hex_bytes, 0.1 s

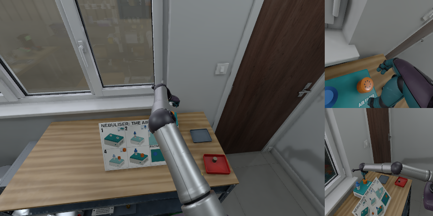R 67 644 774, 0 100 0, 76 0 65, 71, tips 14 4 124, 24 89 125, 7 89 125, -10 40 63, -22 39 56. Base. Camera 1693, 0 64 77, 100 0 0

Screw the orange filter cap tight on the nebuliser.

7647987887FC80683543E800800800800800800800800800800800800800800800800800800
